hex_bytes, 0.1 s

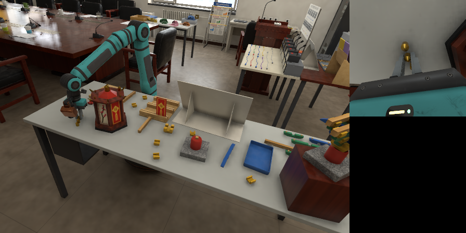R -526 721 1011, 0 100 0, 100 0 -5, 17. Camera 1518, 4 56 83, 100 -7 0

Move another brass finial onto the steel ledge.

800800800800800800FFF
